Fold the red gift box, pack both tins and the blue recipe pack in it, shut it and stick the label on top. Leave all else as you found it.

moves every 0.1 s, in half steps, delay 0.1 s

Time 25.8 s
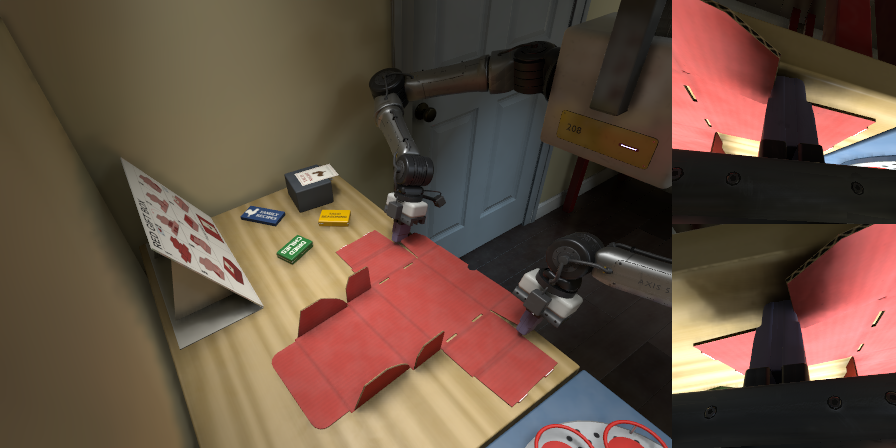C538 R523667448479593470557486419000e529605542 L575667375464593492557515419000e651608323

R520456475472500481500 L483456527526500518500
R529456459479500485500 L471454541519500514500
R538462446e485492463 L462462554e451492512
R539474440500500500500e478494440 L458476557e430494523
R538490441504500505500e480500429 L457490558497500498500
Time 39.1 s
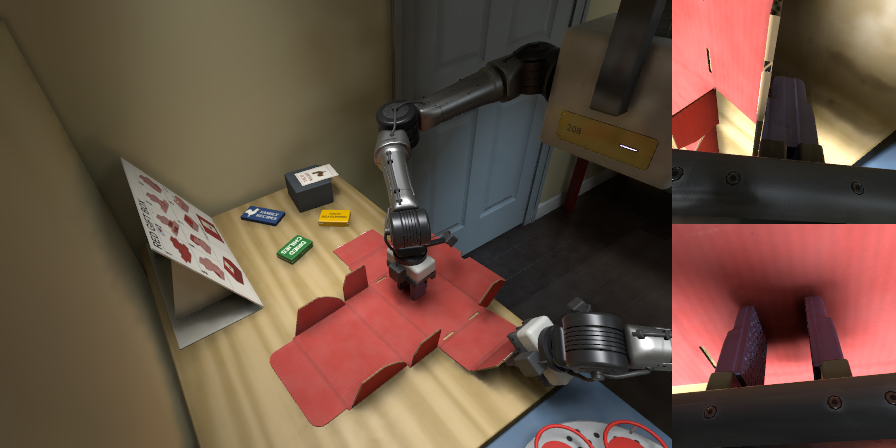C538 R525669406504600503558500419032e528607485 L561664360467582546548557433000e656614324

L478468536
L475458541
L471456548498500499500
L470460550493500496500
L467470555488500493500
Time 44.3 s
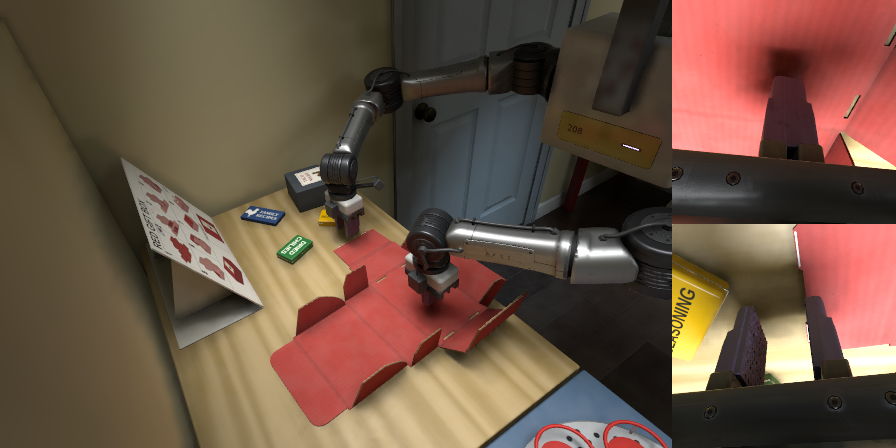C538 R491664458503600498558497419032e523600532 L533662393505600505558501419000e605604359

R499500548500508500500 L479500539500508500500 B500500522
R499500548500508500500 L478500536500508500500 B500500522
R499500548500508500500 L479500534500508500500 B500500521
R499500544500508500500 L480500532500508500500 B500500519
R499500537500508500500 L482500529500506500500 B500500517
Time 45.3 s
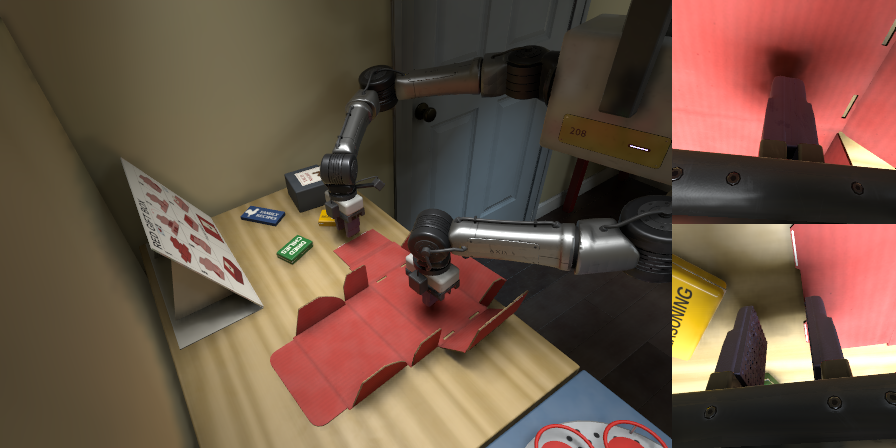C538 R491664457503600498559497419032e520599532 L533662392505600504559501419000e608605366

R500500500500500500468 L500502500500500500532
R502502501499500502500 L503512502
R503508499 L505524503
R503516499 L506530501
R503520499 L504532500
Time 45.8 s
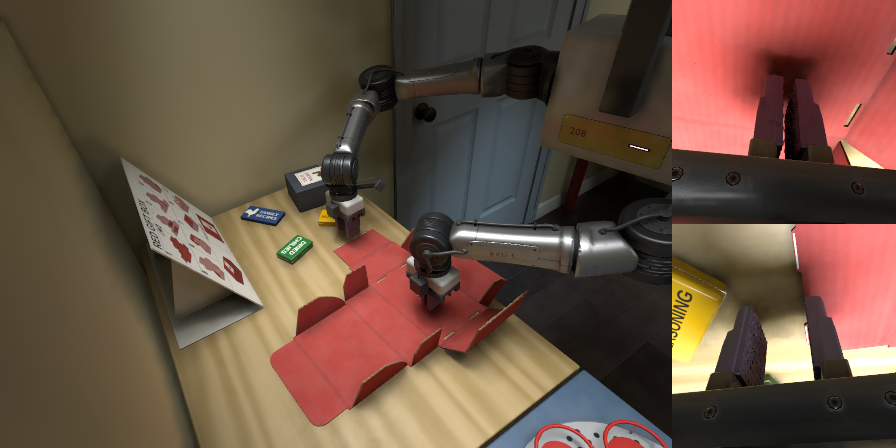C538 R491666458502600498559497419022e520600532 L534667393505600504559501419020e608607366

R501522498 L507534500
R501522498 L508534502
R502516497 L509526501
R507510497
R510506492 L509526501
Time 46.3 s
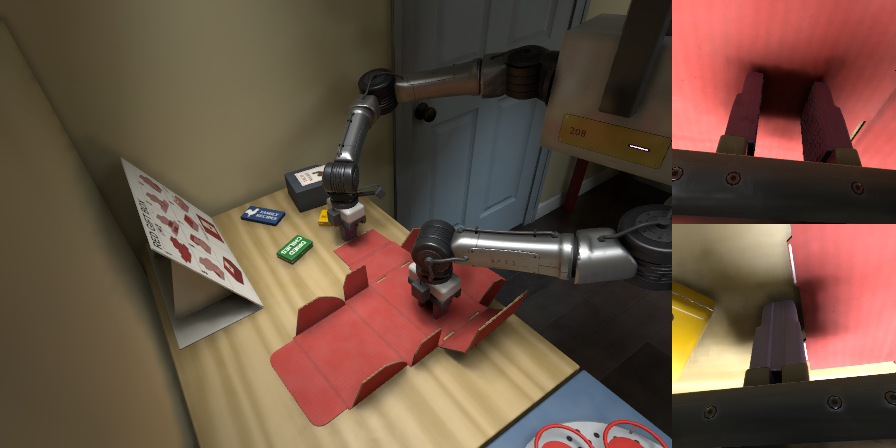C538 R491670457502600498559497419000e520602531 L534669393504600503559501419031e609609365

R512502488
R511498490500500500500
R509496494
R509490494497500498500
R509482494493500496500
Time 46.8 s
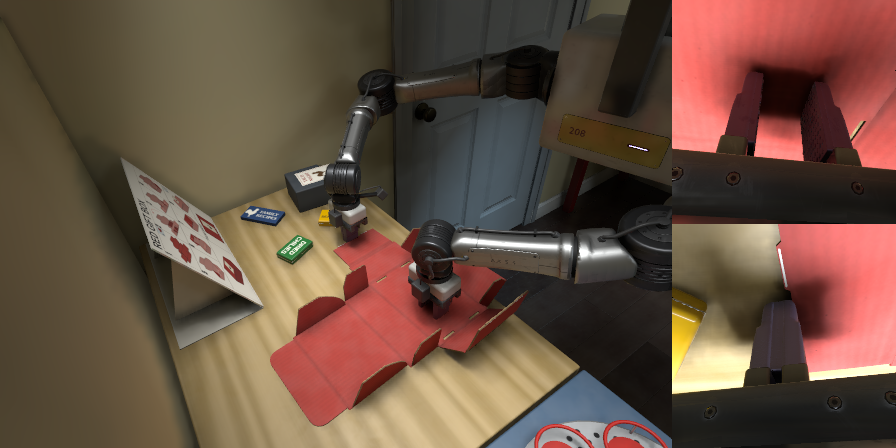C538 R492669456502600498558497419000e519602531 L534669393504600503559500419031e609609365

R510474492491500495500
R511470490490500494500
R514468485490498494500
R518466483490498494500
R520468479490500494500
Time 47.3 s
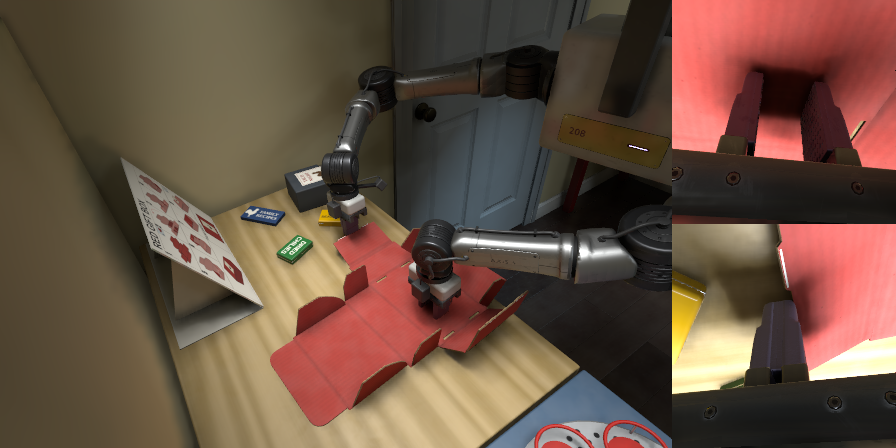C538 R493661454506599491558489419000e520600533 L534669393504600503559500419031e609609365

R519476481491500495500
R503498502
R488522523497498498500
R482546529498500496500
R488556523496500495500e505514508
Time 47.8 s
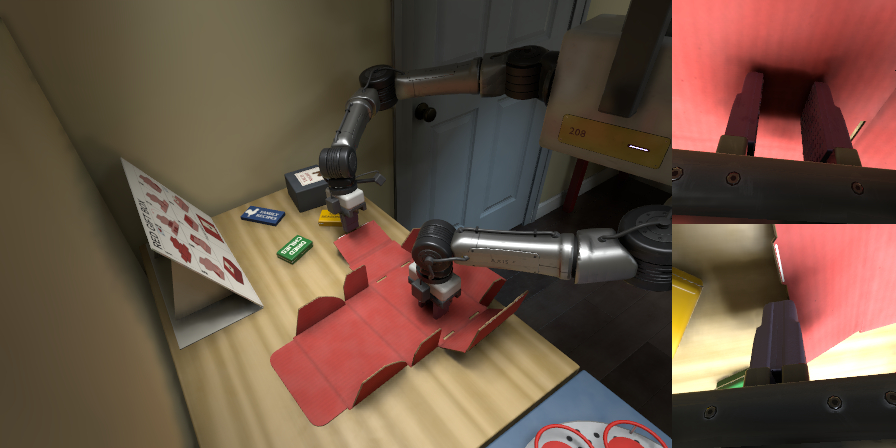C538 R492662455509599487558484420000e521601535 L534669393503600503559501419031e609609365

R498546511491500495500e502510504
R504524500490500494500
R509510494487500490500
R511500490486500489500
R510492492486500489500
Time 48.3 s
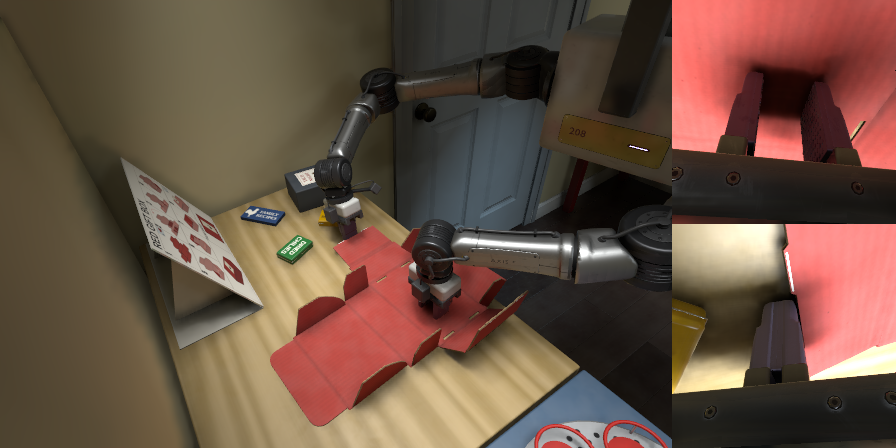C538 R492668455517596476556471422000e521603536 L534669393503600503559501419031e609609365

R509482494483500490500
R511476490481500489500
R513470487482500487500
R516470482482500487500
R521470478484500488500
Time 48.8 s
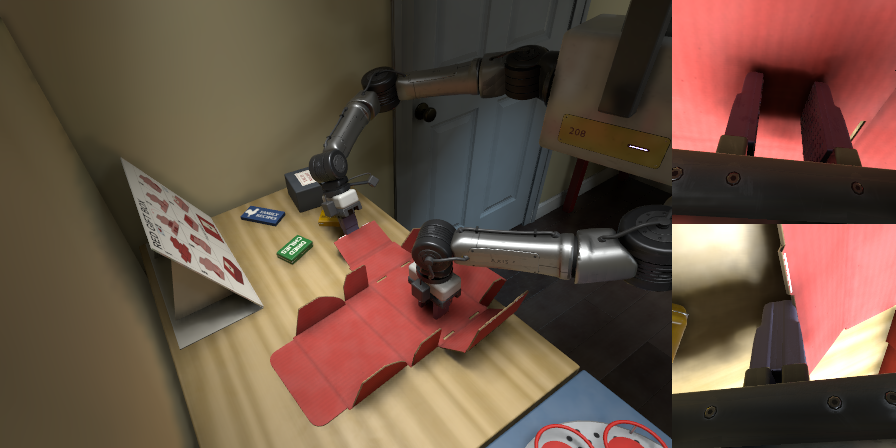C538 R494662453526589463552455428000e522603539 L534669393504600503559500419031e609609365

R524474472484500488500
R525484471486500489500
R526520469491500492500
R528548470
R531536465498500499500
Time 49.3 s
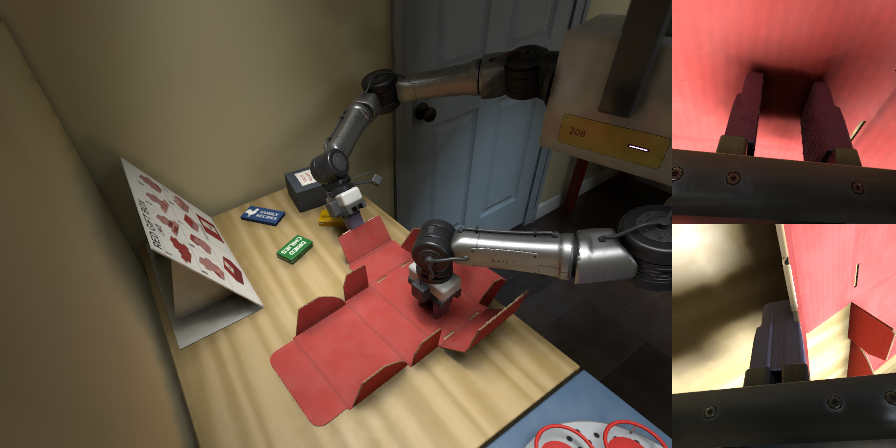C538 R498660446532583454548444433000e522605538 L534669393504600503559500419031e609609365

R540514454498498496500
R548496445e491498476 L509526505502502497500
R546480448
R533456461502500504500
R534458460507500507500
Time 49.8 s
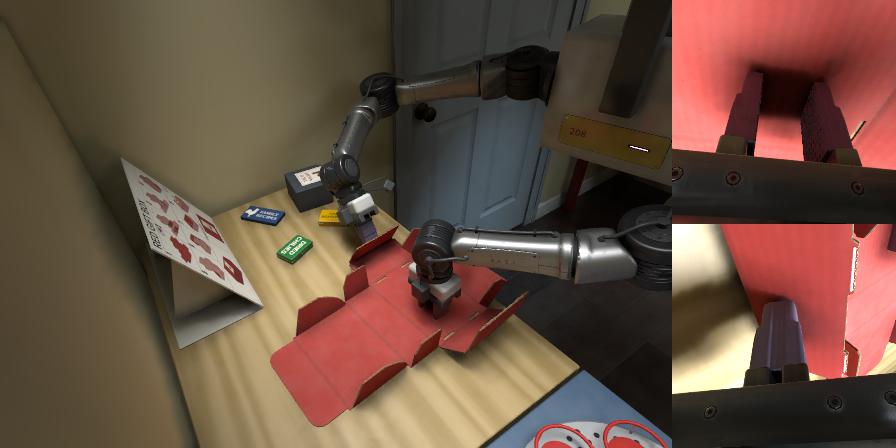C538 R507654434532583454549444433000e520604532 L534669393504600503559500419031e609609365

R539470451512500507500
R540480450514500508500
R537492455514500511500
R534502460514500511500
R524508472512500507500 L510526504
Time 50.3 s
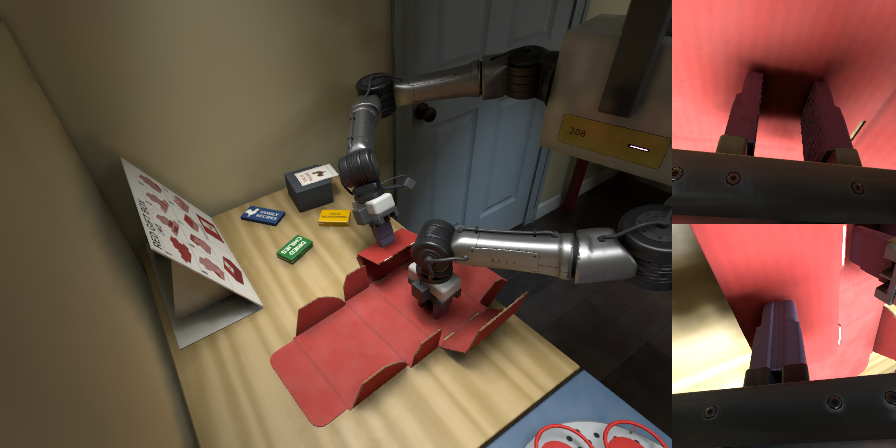C538 R515649423525590464552456427000e517601521 L534669393504600503559500419031e609609365

R511512493
R485514528
R464514560497500498500e509498547
R450518577498500499500e511494558
R448518578502500501500
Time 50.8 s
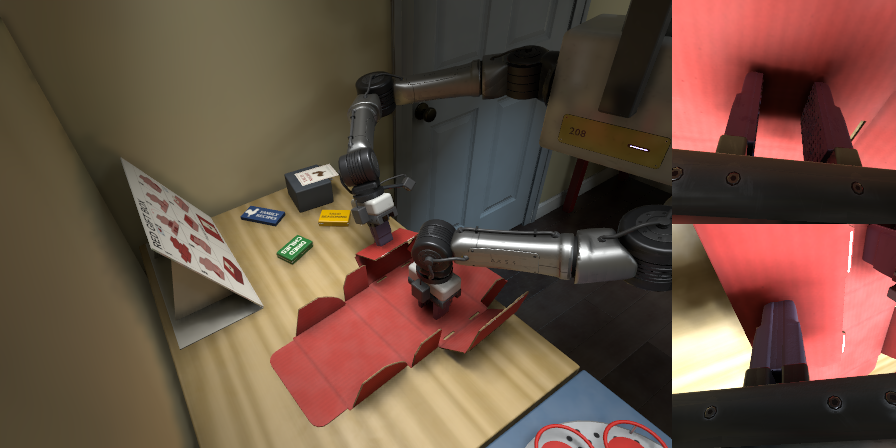C538 R510651431524590465553457427000e518600526 L534669393504600503559500419031e609609365

R445518574507500504500
R441514562512500507500
R434502523515500509500
R429488482518500513500
R427480455518500513500
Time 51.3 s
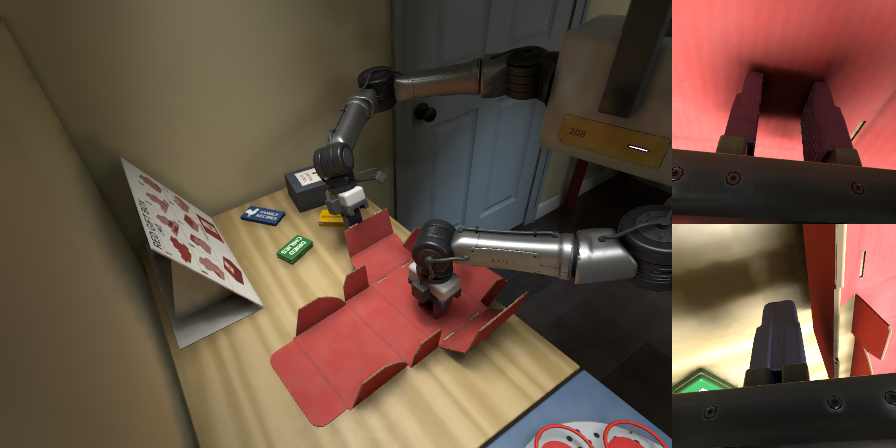C538 R492652440518595475556469423000e518599526 L534669393503600503559500419031e609609365

R434480455518500513500e484480415
R461486472
R487494490505500503500
hold
hold
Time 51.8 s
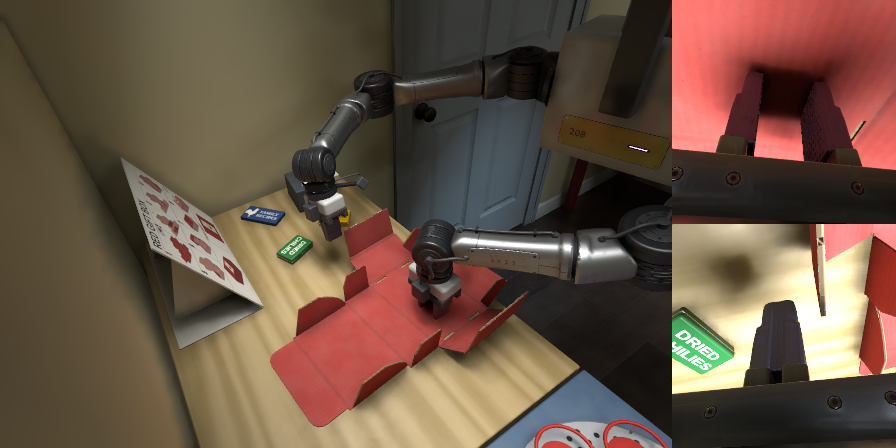C538 R483649434513598483557479421000e516596514 L534669393504600503559500419031e609609365

hold
hold
R505504503
hold
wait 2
R518526532483500490500
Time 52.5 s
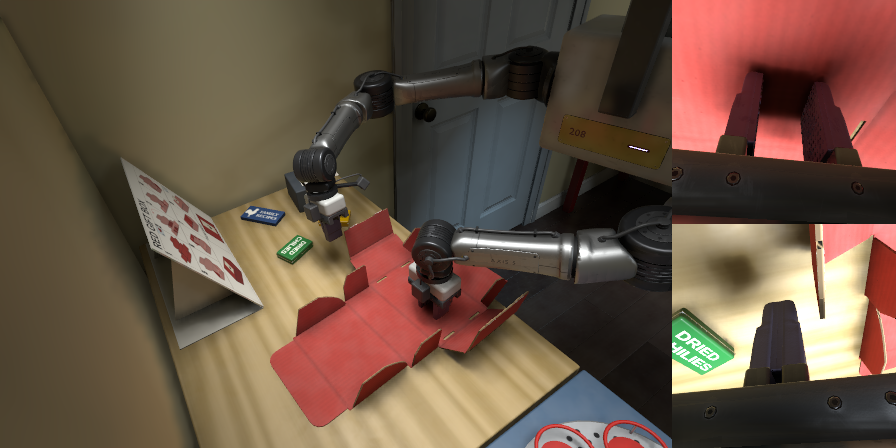C538 R484649434513597482557477421000e516596514 L534669393504600503559500419031e609609365

R533548558467500477500
R554562561461502472500
R569558533461500472500
R581554502461500472500
R580542481465500474500
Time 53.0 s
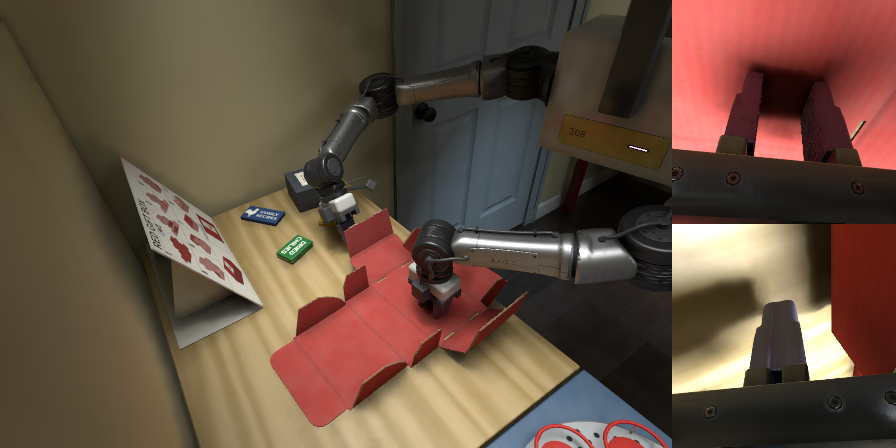C538 R497663443533582453548443434000e521607534 L534669393504600503559500419031e609609365

R559518473478500482500
R534494474e499498495
R521472478503500502500
R521462478511500509500
R525462471516500512500
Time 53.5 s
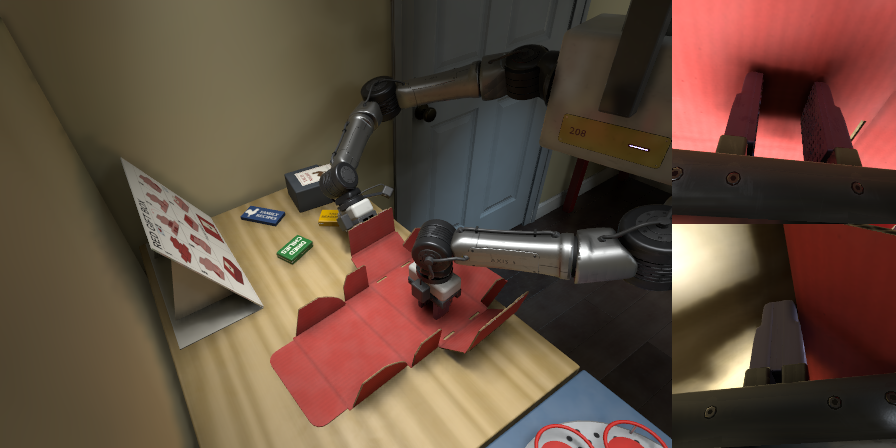C538 R507660436537577448545436437000e521607533 L534669393504600503559500419031e609609365

R528466466519500511500
R533474461519500511500
R535482458518500513500
R535492458518500513500
R532500463515500509500
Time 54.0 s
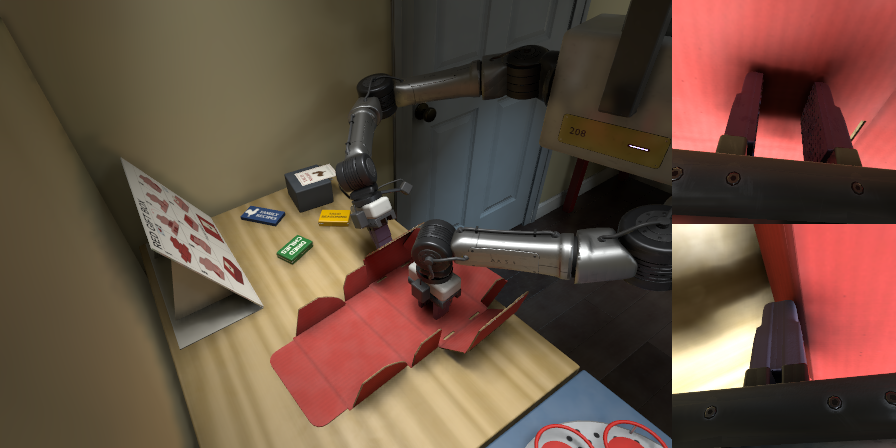C538 R514654425527588462551453428000e518602523 L534669393504600503559500419031e609609365

R522504476510500506500
R510502492505500503500
R486494527500500500500
R465490558498500496500e508490549
R451494576498500499500e510484560
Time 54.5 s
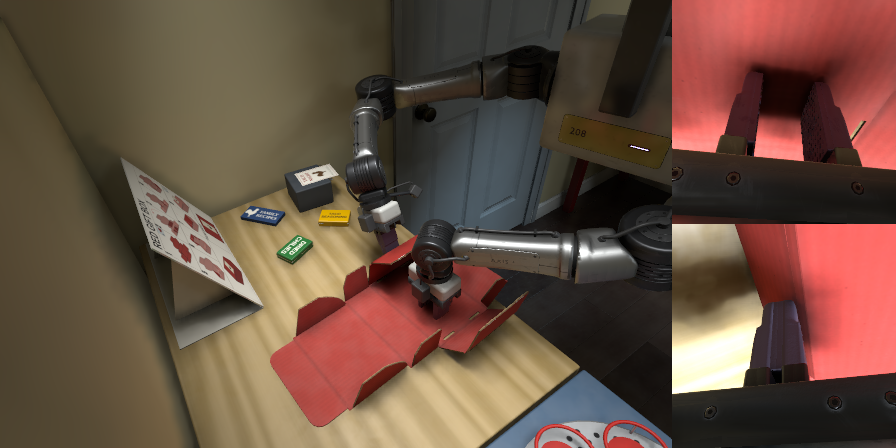C538 R511652429525591465553457426000e518601523 L534669393504600503559500419031e609609365

R449502576502500501500
R446510573507500504500
R441514562510500506500
R434504523515500509500
R429488482518500513500
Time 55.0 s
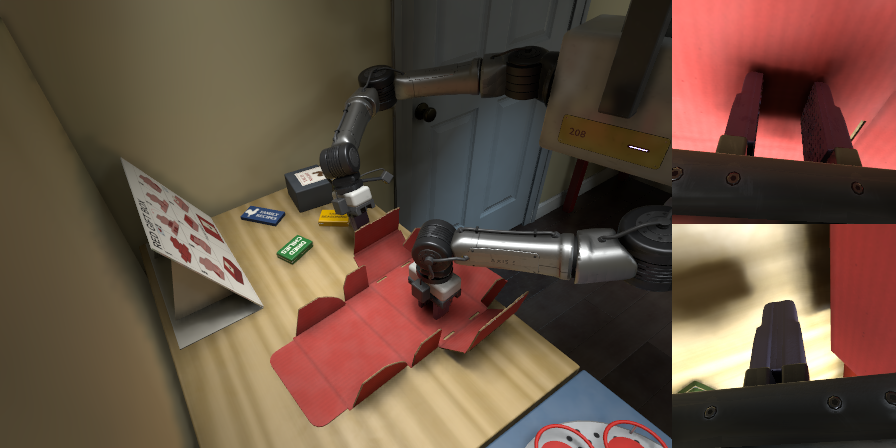C538 R497654443520594472554465424000e519599530 L534669393503600503559500419031e609609365

R428478456519500514500
R435480453518500513500
R461488472512500507500e490486440
R487496490
hold
